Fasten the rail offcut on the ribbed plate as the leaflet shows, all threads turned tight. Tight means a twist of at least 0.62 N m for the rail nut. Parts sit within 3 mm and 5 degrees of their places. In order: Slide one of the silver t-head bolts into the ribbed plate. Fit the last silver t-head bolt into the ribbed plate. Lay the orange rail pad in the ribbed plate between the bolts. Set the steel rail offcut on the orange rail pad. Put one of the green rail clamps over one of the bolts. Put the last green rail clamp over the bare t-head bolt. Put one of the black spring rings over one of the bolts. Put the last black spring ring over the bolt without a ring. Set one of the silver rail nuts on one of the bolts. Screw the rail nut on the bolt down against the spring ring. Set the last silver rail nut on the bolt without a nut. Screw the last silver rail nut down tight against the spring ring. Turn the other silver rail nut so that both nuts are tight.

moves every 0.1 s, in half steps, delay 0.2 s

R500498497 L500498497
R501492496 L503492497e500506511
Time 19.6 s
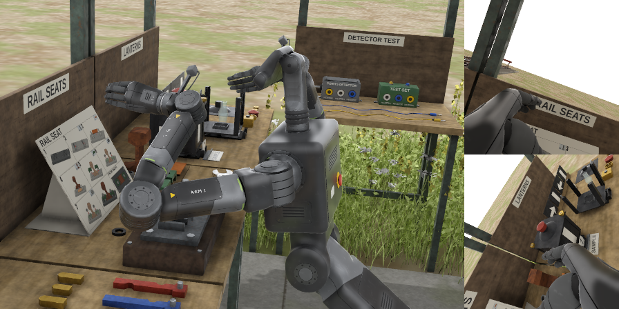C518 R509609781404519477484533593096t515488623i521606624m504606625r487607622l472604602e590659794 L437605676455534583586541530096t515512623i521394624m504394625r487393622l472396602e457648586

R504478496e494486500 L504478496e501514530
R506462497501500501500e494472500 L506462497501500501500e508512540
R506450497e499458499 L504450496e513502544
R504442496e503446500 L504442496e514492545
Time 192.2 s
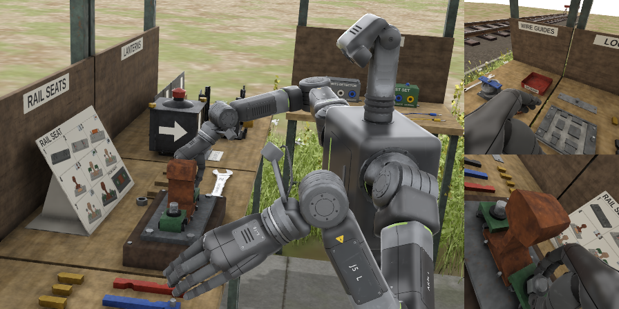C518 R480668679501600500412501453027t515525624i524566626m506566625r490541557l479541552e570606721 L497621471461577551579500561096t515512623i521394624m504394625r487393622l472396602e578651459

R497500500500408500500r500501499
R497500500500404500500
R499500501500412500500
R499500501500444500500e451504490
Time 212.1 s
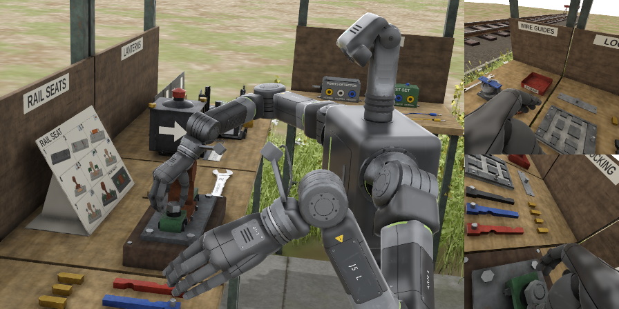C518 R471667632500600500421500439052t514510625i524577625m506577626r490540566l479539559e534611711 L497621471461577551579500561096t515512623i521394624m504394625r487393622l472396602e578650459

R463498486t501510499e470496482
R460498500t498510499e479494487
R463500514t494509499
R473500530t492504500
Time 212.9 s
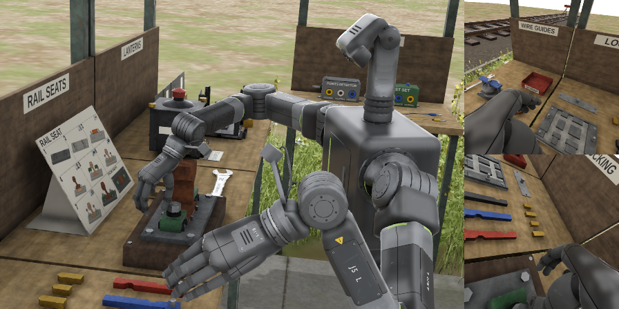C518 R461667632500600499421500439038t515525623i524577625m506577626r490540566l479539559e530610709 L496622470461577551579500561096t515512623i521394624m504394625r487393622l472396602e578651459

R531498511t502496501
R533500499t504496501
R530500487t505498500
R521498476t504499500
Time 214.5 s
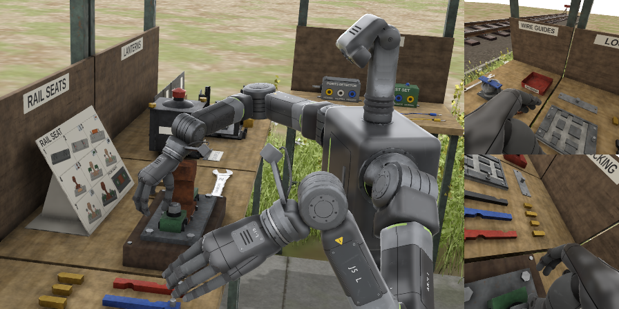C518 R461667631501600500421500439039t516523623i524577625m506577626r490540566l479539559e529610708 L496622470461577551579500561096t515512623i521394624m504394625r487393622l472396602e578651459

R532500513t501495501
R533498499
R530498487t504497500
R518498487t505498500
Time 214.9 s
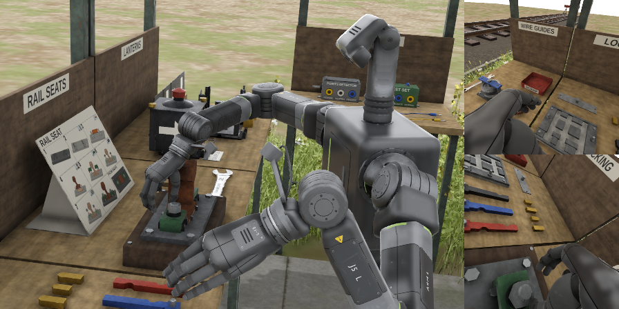C518 R466667637500600499421500439044t511518624i524577625m506577626r490540566l479539559e535610711 L496621471461577551579500561096t515512623i521394624m504394625r487393622l472396602e578651459

hold
Rt505502500
hold
R500500497t504503500
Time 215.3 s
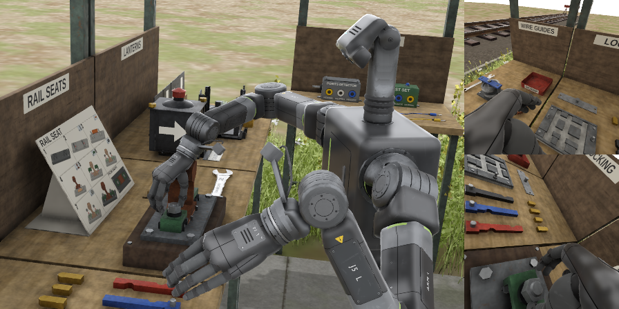C518 R470667635500600500421500439049t514513624i524577625m506577626r490540566l479539559e537610712 L496621471461577551579500561096t515512623i521394624m504394625r487393622l472396602e578651459

R504498484t504504500
R506498472t503505500
R499498465
R485498465t502508500
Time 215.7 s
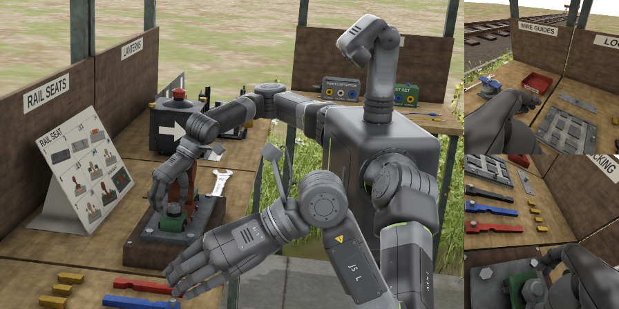C518 R471667633500600500421500439050t515512624i524577625m506577626r490540566l479539559e535610711 L497621471461577551579500561096t515512623i521394624m504394625r487393622l472396602e578651459

R472498474t501509500
R463500486t499509499
R460500503t497508499
R465500515t494505499
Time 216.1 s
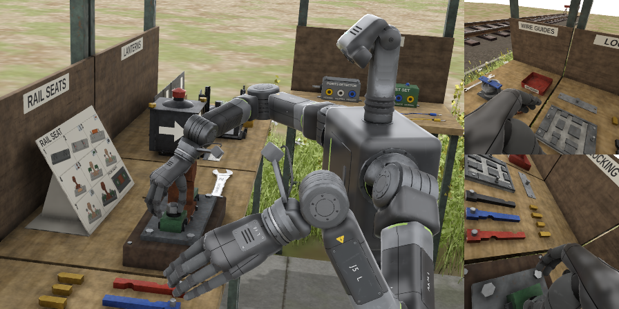C518 R469667627501600499421500439048t520514625i524577625m506577626r490540566l479539559e530611708 L497621470461577551579500561096t515512623i521394624m504394625r487393622l472396602e578651459

R476500530t493501500
R489500537t494498500
R503500537t496496500
R517500534t498494500
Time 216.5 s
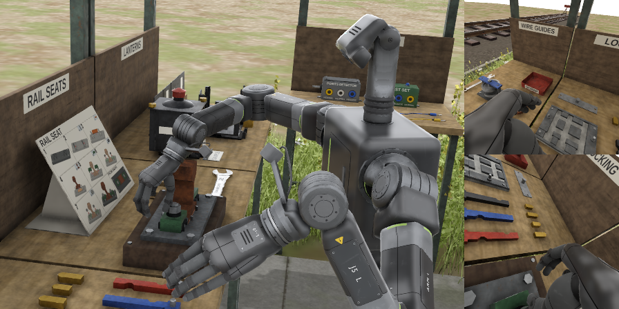C518 R461667630500600500421500439039t515523624i524577625m506577626r490540566l479539559e529611708 L496622470461577551579500561096t515512623i521394624m504394625r487393622l472396602e578651459

R527500524t500494501
R532498513t502496501
R533498499
R531498486t504498501
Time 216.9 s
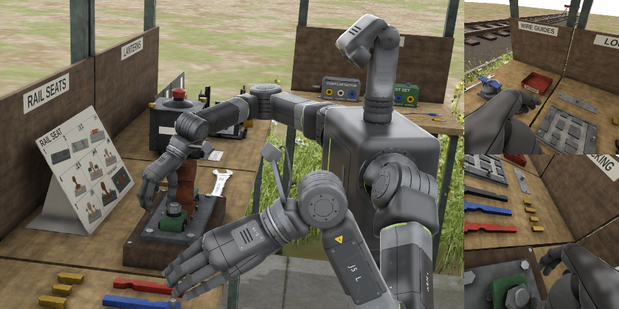C518 R464668636500600499421500439043t512519624i524577625m506577626r490540566l479539559e534611711 L496621471461577551579500561096t515512623i521394624m504394625r487393622l472396602e578651459

R523500475t503499500e494492497
R513500468t504500500e484492493
R497498463t505503500e473502484
R485498465t505506500e468506482
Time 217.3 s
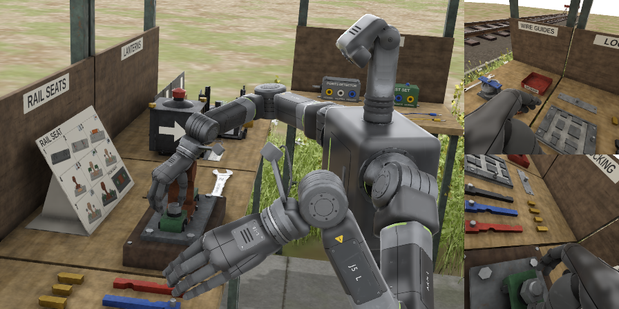C518 R471668634500600500421500439050t512512625i524577625m506577626r490540566l479539559e535610711 L497621471461577551579500561096t515512623i521394624m504394625r487393622l472396602e578650459

R472498472t504509500e466502480
R463500486t501510499
R459498501t498511499
R462498515t495509499
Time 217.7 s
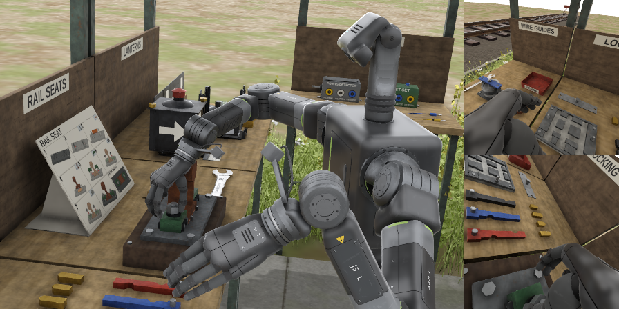C518 R468668627501600499421500439051t520511625i524577625m506577626r490540566l479539559e529611707 L497621471461577551579500561096t515512623i521394624m504394625r487393622l472396602e578650459

R473500530t493504499
R486502537t493500500
R503502540t493496500
R515502538t494493501
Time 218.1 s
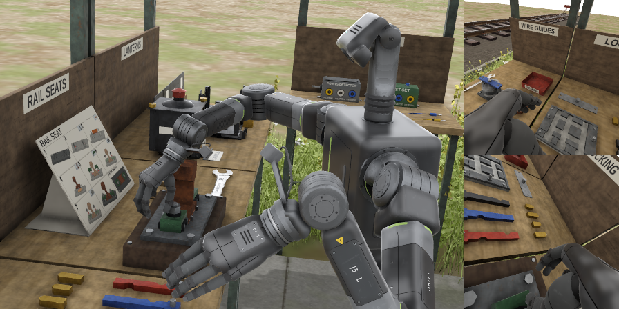C518 R462668629500600500421500439039t519524623i524577625m506577626r490540566l479539559e528611707 L496622470461577551579500561096t515512623i521394624m504394625r487393622l472396602e578650459

R525500526t497493501
R530498516t500493501
R525498517t502494501
R517498520t503497500
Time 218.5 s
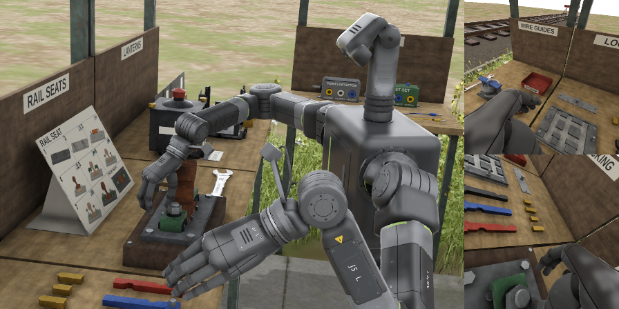C518 R464668636500600499421500439042t511520624i524577625m506577626r490540566l479539559e534611710 L496621471461577551579500561096t515512623i521394624m504394625r487393622l472396602e578650459

R523500503t502500500
R533502485500496500500t502501500
R527504485500470500500
R511502494500442500500
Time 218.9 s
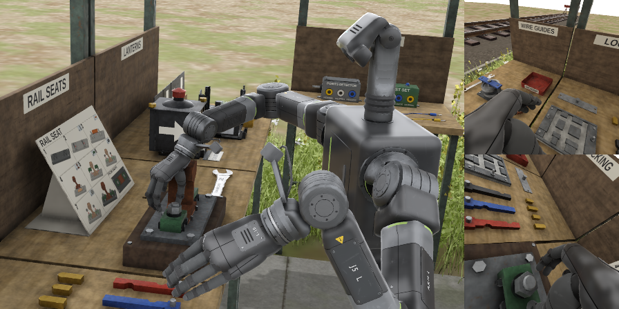C518 R469668638500600500421500439047t514515624i524577625m506577626r490540566l479539559e538610713 L497621471461577551579500561096t515512623i521394624m504394625r487393622l472396602e578650459

R500498500500426500500
R497498500497420500500
R497498500497416500500e458502477
R499500499500412500500
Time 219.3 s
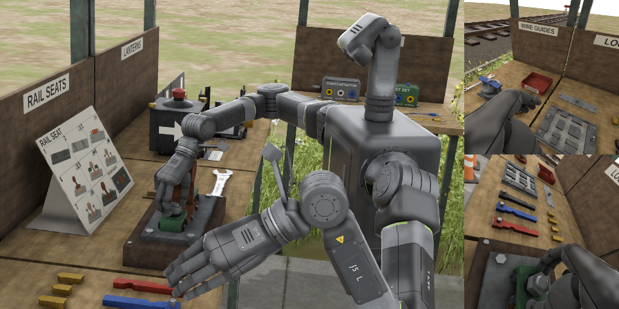C518 R473669636500600500447501415047t515516624i524577625m506577626r490540566l479539559e538611713 L497621471461577551579500561096t515512623i521394624m504394625r487393622l472396602e578650459

R499498499500410500500
R500498500500408500500
R500498500500408500500
R500498500500410500500e439504447
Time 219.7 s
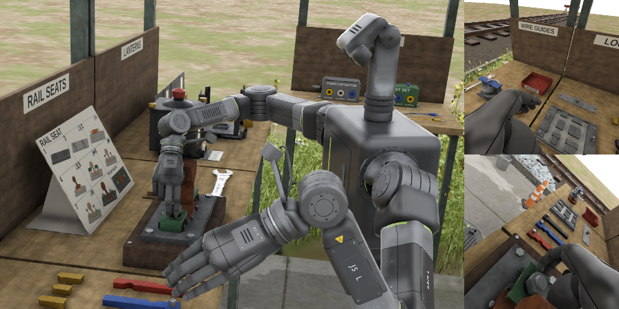C518 R473669636501600500507500400047t515516624i524577625m506577626r490540566l479539559e528612707 L496621471461577551579500561096t515512623i521394624m504394625r487393622l472396602e578650459

R500498500500408500500
R500498500501408501500
R503500500501408501500e451498442
R501500501500408500500
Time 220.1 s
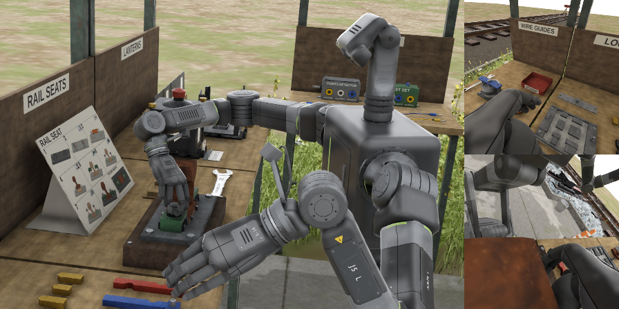C518 R472668636501600500574499432047t515516624i524577625m506577626r490540566l479539559e512614692 L496621471461577551579500561096t515512623i521394624m504394625r487393622l472396602e578650459

R501498501500422500500
R501500501503456500500e480492474
hold
R500498503500500500500
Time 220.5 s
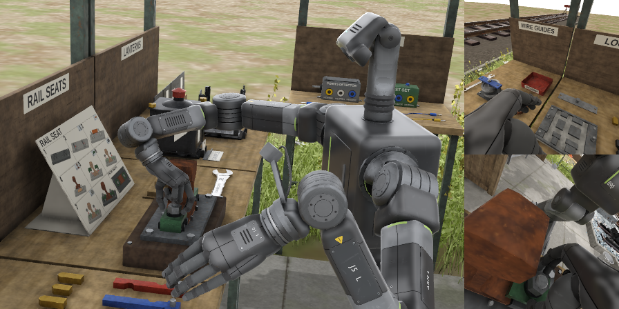C518 R473668636501600500599499486047t515516624i524577625m506577626r490540566l479539559e505613683 L496622470461577551579500561096t515512623i521394624m504394625r487393622l472396602e578651459

hold
hold
hold
hold
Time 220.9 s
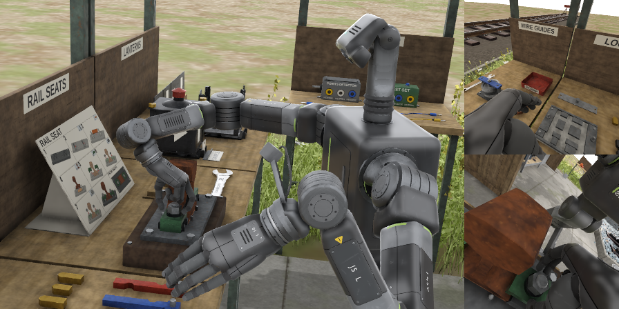C518 R472668636501600500599499487047t515516624i524577625m506577626r490540566l479539559e505613683 L496621470461577551579500561096t515512623i521394624m504394625r487393622l472396602e578651459

R504500501
hold
hold
hold
R504498501499522501500
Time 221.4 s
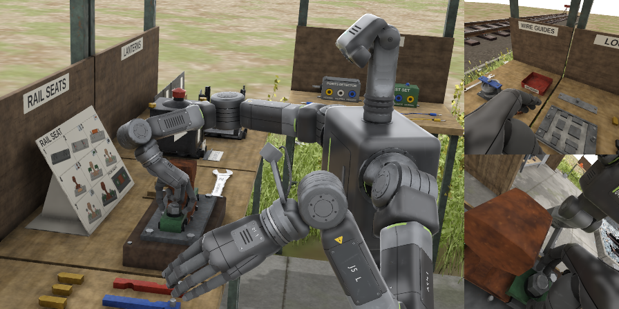C518 R473668636501600500599499487047t515516624i524577625m506577626r490540566l479539559e505613683 L496621470461577551579500561096t515512623i521394624m504394625r487393622l472396602e578651459

R504496501499540501500t500503500i500497500m500497500
R504496501500530500500t500505500i500495500m500494500
R504498501500510500500t500505500i500495500
Rt500505500i500495500m500494500
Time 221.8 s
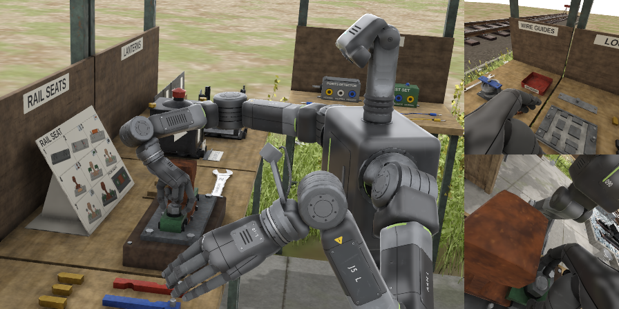C518 R473668636500600500595500469042t515518625i524575625m506575626r490540566l479539559e507613687 L496621471461577551579500561096t515512623i521394624m504394625r487393622l472396602e578651459

Rt500504500i500495500m500494500
Rt500504500i500495500m500494500
Rt500505500i500495500m500494500
Rt500500499i500494500m500499499
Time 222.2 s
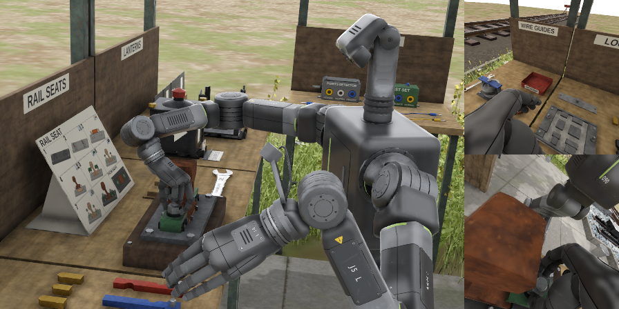C518 R473668636500600500595500468031t515523625i524569626m506568626r490540566l479539559e507613687 L496622470461577551579500561096t515512623i521394624m504394625r487393622l472396602e578651459

Rt500505499i499498499m500497498
Rt501513497i499495498m500493497r500500498l500500498
Rt502521495i499493498m499490497r500500497
Rt502522494i499491497l501500497
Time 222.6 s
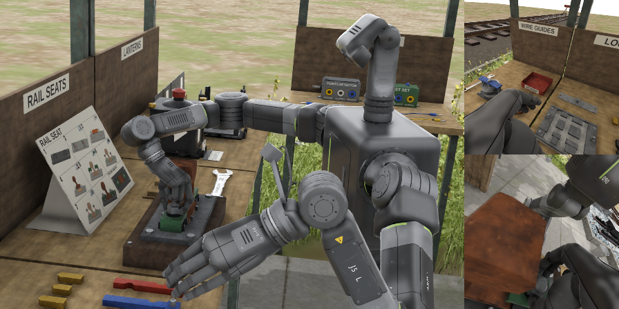C518 R473668636500600500595500469029t515523624i524567625m507567625r490540565l479539559e507613687 L496621470461577551579500561096t515512623i521394624m504394625r487393622l472396602e578651459

Rm499490496r500500497
Rr500500497l501501498
Rl500500498
R496498501i499491498r500500497l500500498
R492498503
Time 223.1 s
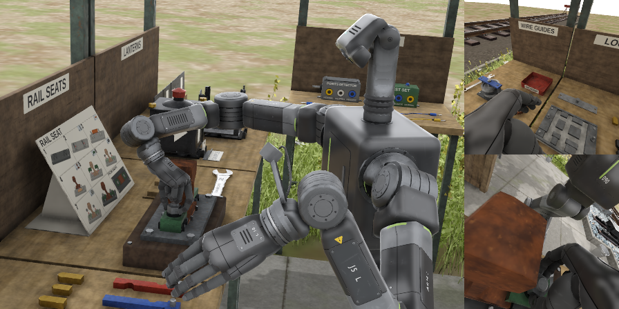C518 R473668636500600500595500469027t515525624i524566625m506566625r491540561l479540555e507613687 L496621470461577551579500561096t515512623i521394624m504394625r487393622l472396602e578651459

Rr500501497l500501498
R496498501
hold
R497498503500508503500t502519495i498489497m500488496r499501499l500501498
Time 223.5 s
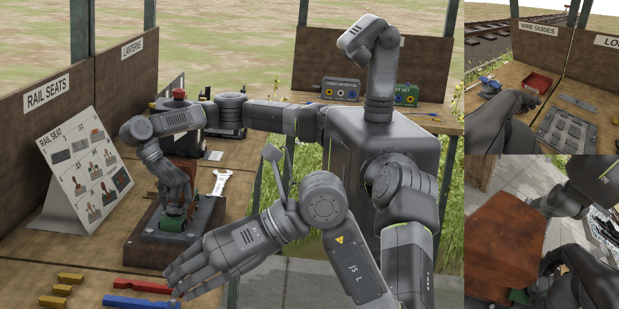C518 R473668636501600500595499469027t515526624i524567625m506567625r491540558l479540553e507614686 L497621470461577551579500561096t515512623i521394624m504394625r487393622l472396602e578651459

R497498503500544503500
R497498503500582500500e541498550
R497498503500602500500r500501499
R497498503500606503500
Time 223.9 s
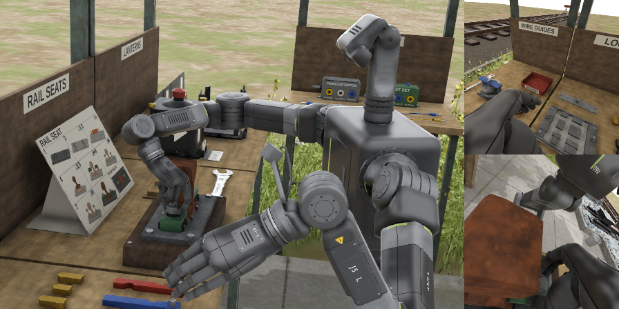C518 R472668636500600500582500442027t515526624i524568625m507568626r490542557l478541551e511614691 L496622470461577551579500561096t515512623i521394624m504394625r487393622l472396602e578651459

R497498503500606503500
R497498503499606501500e576490562
R496500504499606501500
R496500504499606501500
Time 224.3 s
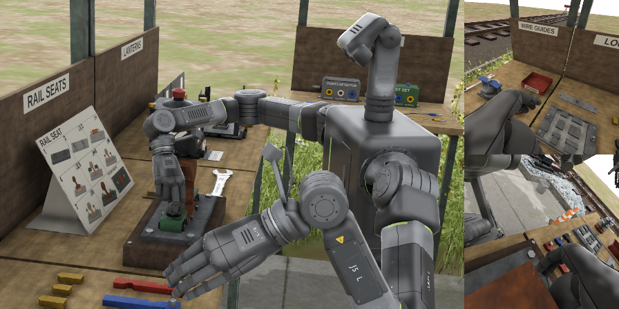C518 R473668636500600501520501402027t515526624i524567625m507568626r490542556l478541551e525613705 L497621470461577551579500561096t515512623i521394624m504394625r487393622l472396602e578651459

R499498504499598501500
R501498501499586501500
R500498500499580501500t508518495i498489497m499492497r500501499
R500498500500578500500e516492507
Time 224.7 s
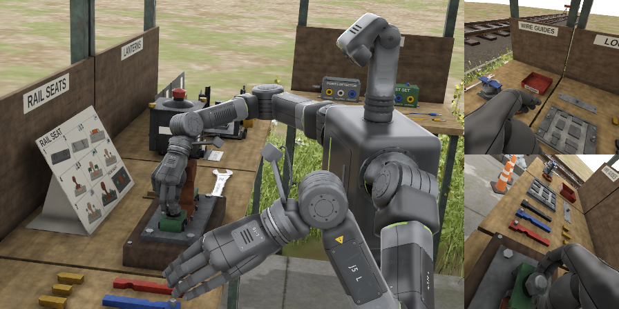C518 R472669636500600500452501412023t510527624i524567625m507564625r490542556l478541551e537611712 L496621471461577551579500561096t515512623i521394624m504394625r487393622l472396602e578651459

R501498501500576500500t512518495
R500498500500580500500t515518495e493516496
R500498500500590500500e477534489
R500496500499582501500t511511498i498493498m500495498
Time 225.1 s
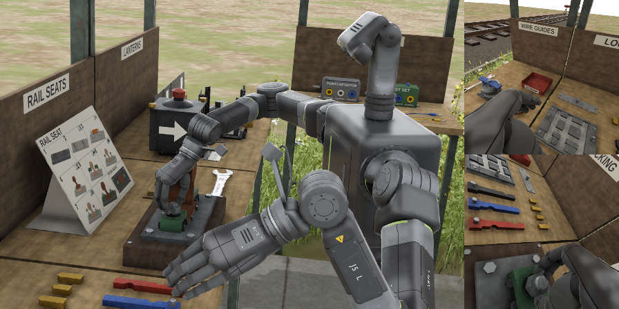C518 R472669637500600500417501444023t507528623i525566625m506564625r490543556l478541551e539610713 L496621471461577551579500561096t515512623i521394624m504394625r487393622l472396602e578650460

R504496493499548501500t502501500i501499500m500501500
Rt501498501i501503501m500506502
Rt502497501i501504501m500506502
Rt504497501i500505500m500505501
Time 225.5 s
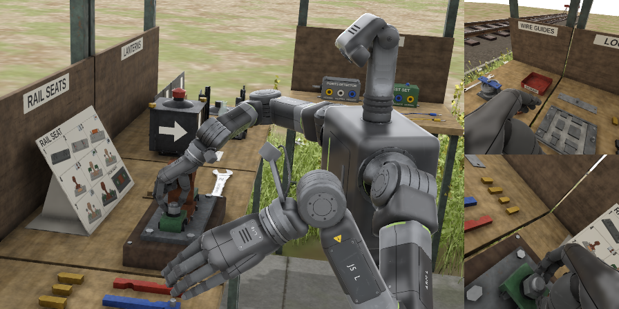C518 R471669637500600501401501486021t503528623i525565625m506562624r490543556l478541551e533615710 L496621471461577551579500561096t515512623i521394624m504394625r487393622l472396602e578650459

Rt504497500i500504500m500504500
Rt507493500i500508500m500509500r500498502l500499501
Rt510491500i500508500m500512500r500499503l500499503
Rt509492501i499506500m501509500r500498507l501497504
